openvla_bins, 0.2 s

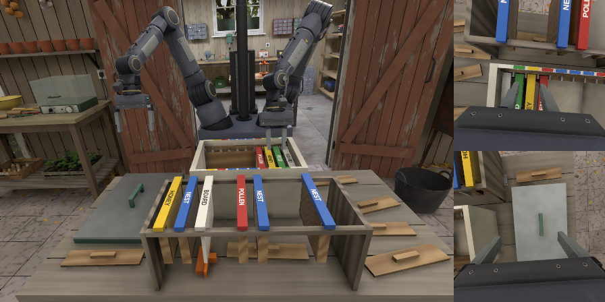R -338 -84 911, 5 98 18, -100 4 6, 110. L 173 -16 860, 3 99 10, -100 3 5, 40. Base. Camera 639, -5 -90 -43

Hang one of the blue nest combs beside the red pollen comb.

128 128 128 128 128 128 255 145 140 95 127 126 127 92 128 128 128
